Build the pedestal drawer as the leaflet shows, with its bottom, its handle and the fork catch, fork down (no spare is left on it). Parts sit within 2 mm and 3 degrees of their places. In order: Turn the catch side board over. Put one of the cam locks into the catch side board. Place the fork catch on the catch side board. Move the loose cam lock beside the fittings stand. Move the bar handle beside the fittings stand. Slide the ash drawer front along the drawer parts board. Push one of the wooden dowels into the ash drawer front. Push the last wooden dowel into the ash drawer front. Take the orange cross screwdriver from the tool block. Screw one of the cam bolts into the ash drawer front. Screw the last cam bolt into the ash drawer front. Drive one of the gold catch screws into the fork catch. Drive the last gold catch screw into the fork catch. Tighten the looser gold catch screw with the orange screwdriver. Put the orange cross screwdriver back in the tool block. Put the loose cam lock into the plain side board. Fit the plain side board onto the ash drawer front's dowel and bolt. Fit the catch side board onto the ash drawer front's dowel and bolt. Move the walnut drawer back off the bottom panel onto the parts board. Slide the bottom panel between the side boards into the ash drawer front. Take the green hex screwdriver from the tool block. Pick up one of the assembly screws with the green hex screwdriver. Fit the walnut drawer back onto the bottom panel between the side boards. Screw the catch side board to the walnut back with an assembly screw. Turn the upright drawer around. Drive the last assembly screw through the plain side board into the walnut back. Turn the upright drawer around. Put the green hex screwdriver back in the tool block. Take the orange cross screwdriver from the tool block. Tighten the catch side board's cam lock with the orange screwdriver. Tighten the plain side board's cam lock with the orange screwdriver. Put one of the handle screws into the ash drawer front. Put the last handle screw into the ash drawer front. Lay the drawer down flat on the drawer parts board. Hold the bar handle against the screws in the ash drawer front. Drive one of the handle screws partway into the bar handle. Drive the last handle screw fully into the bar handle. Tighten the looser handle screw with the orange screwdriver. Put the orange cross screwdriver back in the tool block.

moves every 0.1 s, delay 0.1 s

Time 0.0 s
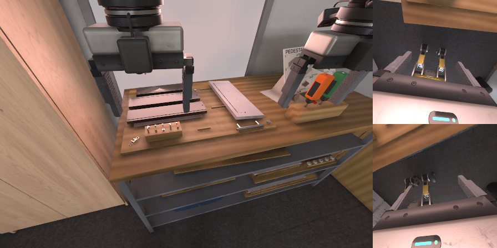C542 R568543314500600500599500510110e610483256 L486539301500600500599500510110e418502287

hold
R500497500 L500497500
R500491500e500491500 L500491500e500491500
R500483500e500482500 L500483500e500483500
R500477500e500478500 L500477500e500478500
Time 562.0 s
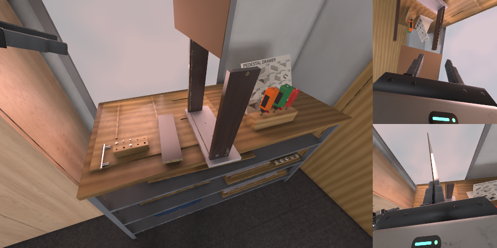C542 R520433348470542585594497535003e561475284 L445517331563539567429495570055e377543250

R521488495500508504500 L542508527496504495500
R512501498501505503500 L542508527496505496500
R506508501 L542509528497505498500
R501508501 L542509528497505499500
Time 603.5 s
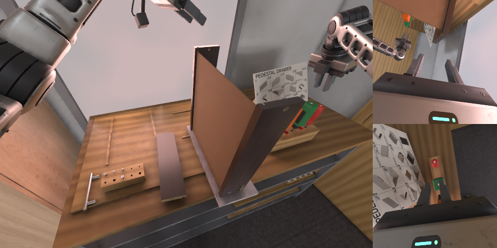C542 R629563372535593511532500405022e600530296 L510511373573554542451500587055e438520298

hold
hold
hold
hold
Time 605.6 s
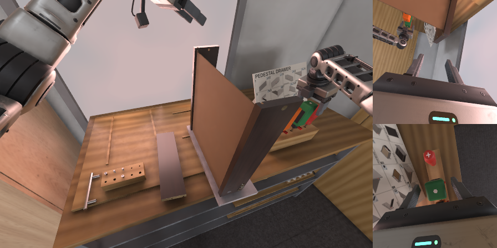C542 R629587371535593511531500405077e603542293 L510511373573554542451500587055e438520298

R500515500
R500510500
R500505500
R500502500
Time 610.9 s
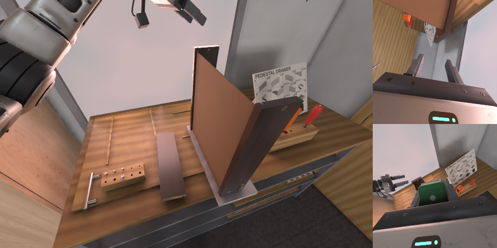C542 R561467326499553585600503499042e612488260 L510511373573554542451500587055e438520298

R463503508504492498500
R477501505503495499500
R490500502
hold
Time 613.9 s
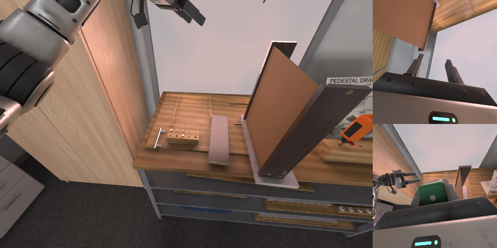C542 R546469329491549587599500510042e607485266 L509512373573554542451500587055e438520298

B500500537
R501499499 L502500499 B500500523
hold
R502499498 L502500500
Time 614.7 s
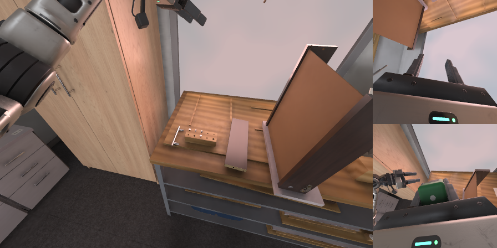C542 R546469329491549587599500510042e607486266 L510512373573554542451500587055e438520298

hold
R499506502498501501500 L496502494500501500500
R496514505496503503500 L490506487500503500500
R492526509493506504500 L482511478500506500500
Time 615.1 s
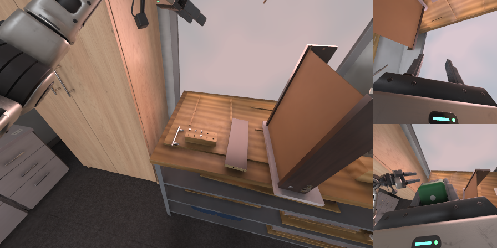C542 R546470329491550586600501510042e607486266 L509512372573554541451500587055e437521298

R490535512490508505500 L477514470500508500500
R489541514488509506500 L473516465500509500500
R489544514487510507500e492502514 L472517462500509500500
R489544514488511507500e490502514 L471518461499509500500
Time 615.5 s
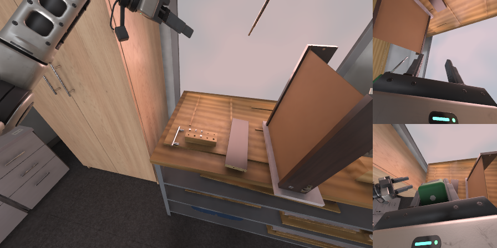C542 R543485334496561579600509498042e604487272 L500517360577554534460499592055e423531295

R489544514488511506500e488503516 L471518461499510500500
R489544515488511505500e486504518 L470517462500510500500
R489544515489512504500e485504519 L470517462500510500500
R488545515490513504500e483506521 L471518461499510500500
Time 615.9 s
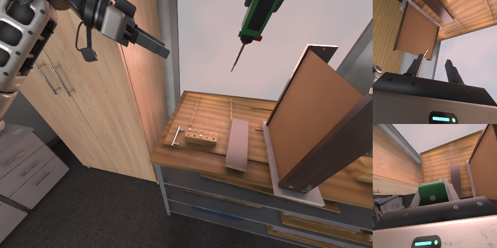C542 R538504341502575566596516478042e599488279 L487525343581554523473499596055e407541287

R488546515490513503500e481507521 L471518461499510500500
R488546515490514502500e479508522 L471518462500510500500
R488546515491514502500e477510522 L470517462500510500500
R488546516492514502500e476513522 L470517461500510500500
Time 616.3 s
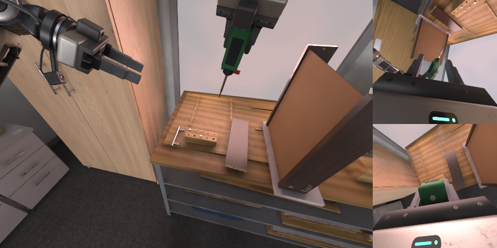C542 R532528349512586550587515454042e588493291 L473534325584554510489499599055e392551272

R488546516492514501500e474515522 L470517461500510501500
R488546516492514500500e472516521 L471517463499510500500
R488546515493514499500e470518520 L474515466499509500500
R488545515494514499500e469522519 L480511474500507500500
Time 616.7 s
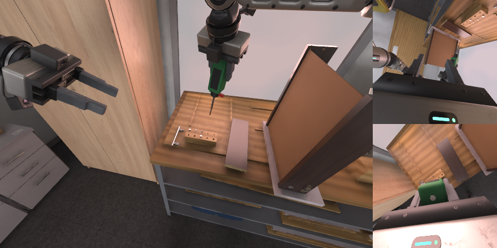C542 R527547355519591537577509437042e579498298 L461541310584554500501500600055e385554261

R489544515495513499500e468524517 L487507484500505500500
R491541514496511498500e471523513 L494504492
R493536511497509498500e475521510
R496528505499505499500e486515506
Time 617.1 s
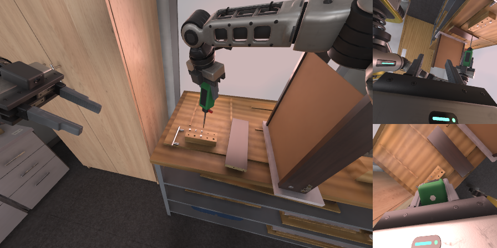C542 R522567362528593524563502422042e565508306 L455544302584554493508500600055e381555253

R498520501
R499513500500500501500
R500508500
R500503500500500500500
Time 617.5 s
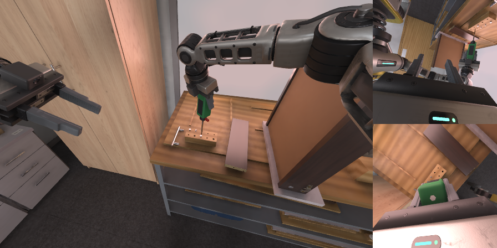C542 R521577363530593522559500419042e561514308 L455544302584554493508500600055e381555253

hold
hold
R500498500
hold
R500500503
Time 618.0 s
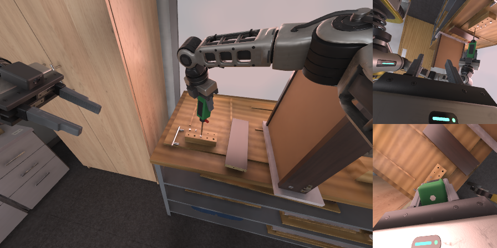C542 R521578363530593522559500419042e561514308 L455544302584554493508500600055e381555253

R500501507
R500504509
R501505508
R501505505
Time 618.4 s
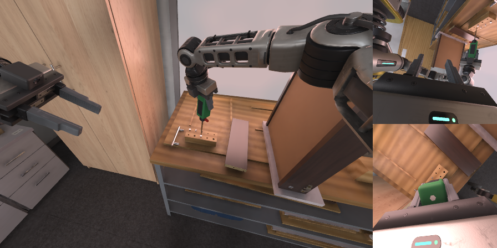C542 R521580367530593521559500419042e559516308 L455544302584554493508500600055e381555253

R500504502
hold
R499501500
R499500499
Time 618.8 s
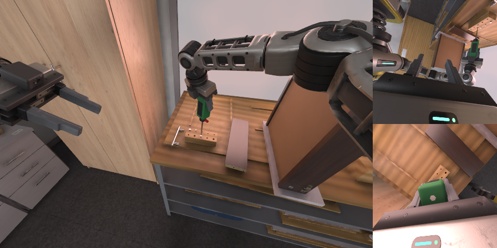C542 R522581368530593522559500419042e559517309 L455544302584554493508500600055e381555253

R500500498
R501499499
R501499501
R499499501
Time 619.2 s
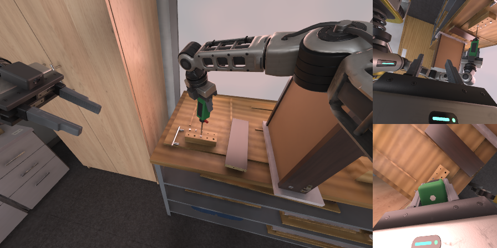C542 R522582367530593522559500419042e559518309 L455544302584554493508500600055e381555253

hold
R499499499
R501499498
R501499500
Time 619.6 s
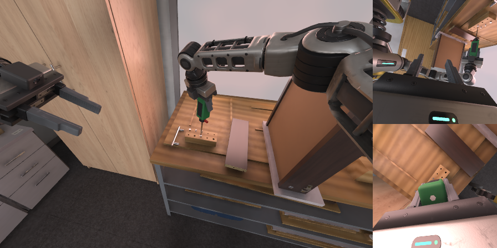C542 R521582367530593522559500419042e559518309 L455544302584554493508500600055e381555253

R500499502
R499500500
R499500498
R501499499
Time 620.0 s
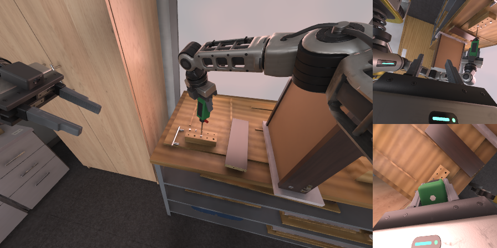C542 R521582367530593522559500419042e559518309 L455544302584554493508500600055e381555253

R502499501
R499499501
R497500500
R499500498
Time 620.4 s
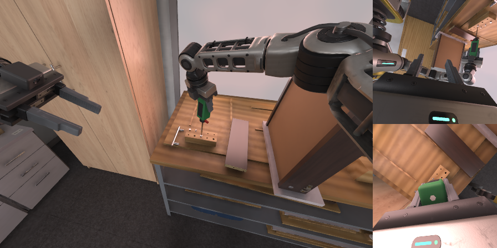C542 R521582368529593522559500419042e558518309 L455544302584554493508500600055e381555253

R502500498
R502501500
R499501502
R499501501
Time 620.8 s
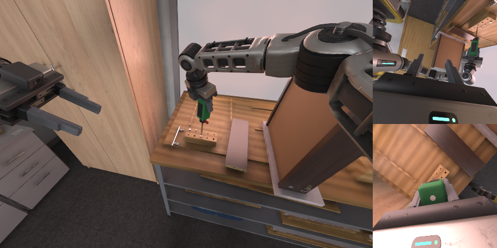C542 R522583367529593522559500419042e559518309 L455544302584554493508500600055e381555253

R499502499
R500502499
R501503500
hold
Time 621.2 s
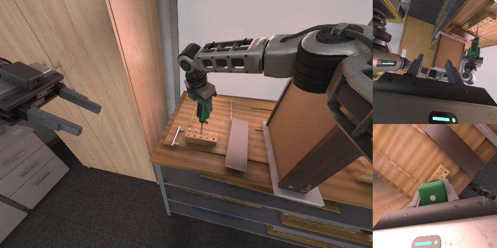C542 R521583367530593522559500419042e559518309 L455544302584554493508500600055e381555253

R499503500
R499503500
R500501500
R501497500
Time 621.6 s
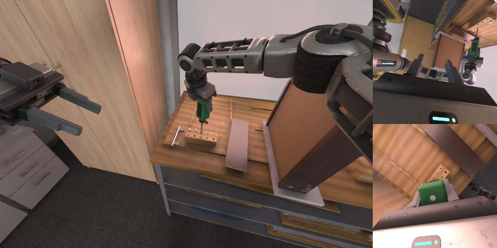C542 R521583368530593522559500419042e558518309 L455544302584554493508500600055e381555253

R501492500
R500486500
R500483500
R500483500e499490498
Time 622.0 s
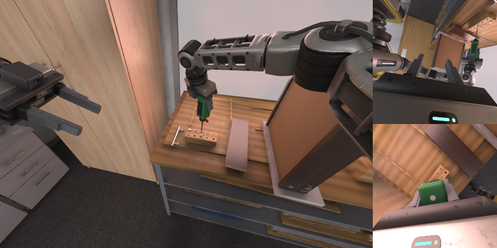C542 R521580367530593522559500419042e559517309 L455544302584554493508500600055e381555253

R500485500e498490498
R500488500
R500492499
hold
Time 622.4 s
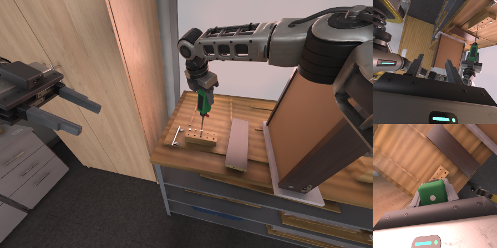C542 R522573368530593522559500419042e559513308 L455544302584554493508500600055e381555253

R500498500
hold
hold
R499499499
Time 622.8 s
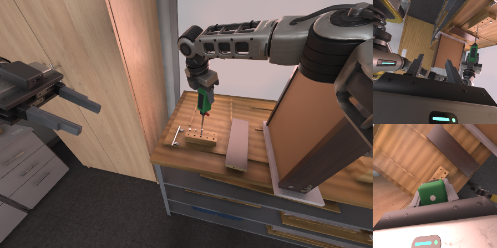C542 R522573368530593522559500419042e559513308 L455544302584554493508500600055e381555253

hold
R500495499
R500487500
R501475498500498501500
R503464493501495501500
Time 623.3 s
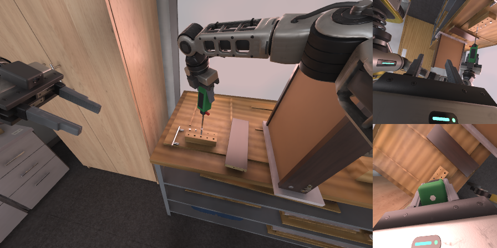C542 R522569367529593522559500419042e560511307 L455544302584554493508500600055e381555253

R508457488502492501500e522474490
R510454484503488502500e529473487
R511454482503485502500e534476483
R512455481504485502500e533479482
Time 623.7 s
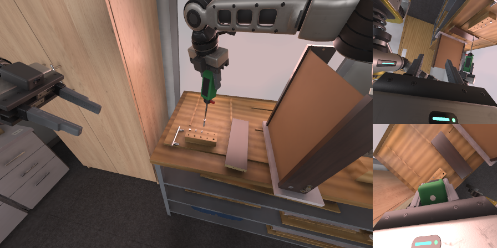C542 R524553363524593528569504427042e568503303 L455544302584554493508500600055e381555253

R512455481505485502500e532481480
R512454481507485501500e530483479
R512454482508485500500e528485478
R511454482509485499500
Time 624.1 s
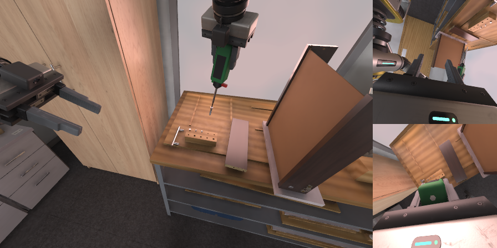C542 R530531354513590542585512449042e586492292 L455544302584554493508500600055e381555253

R511455481509485498500
R512454482510486498500
R512454483511487498500
R512455483512487497500e518493478
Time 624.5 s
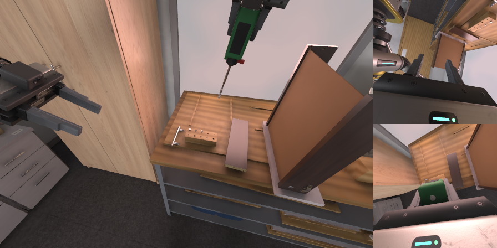C542 R535513346505583555594515468042e593490285 L455544302584554493508500600055e381555253

R511456483512488496500e517493478
R511456482513489495500e515495480
R511457483513489494500e513496481
R511457483514490494500
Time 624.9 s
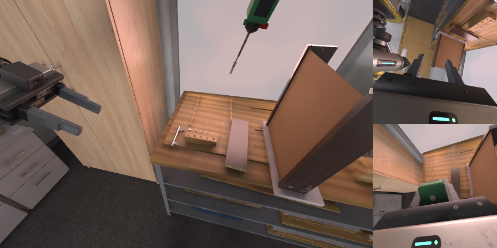C542 R540494339498571570599513489042e601487276 L455544302584554493508500600055e381555253

R511457484514491494500
R511459484514492494500
R509466487512494495500
R506476491508496497500
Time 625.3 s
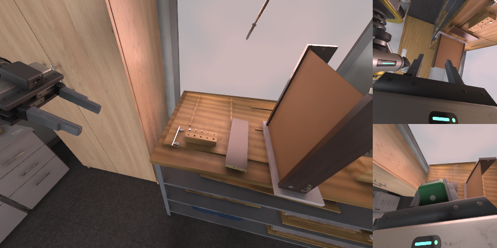C542 R546474331492554584600503507042e606486268 L455544302584554493508500600055e381555253

R503486495505498498500
hold
hold
hold
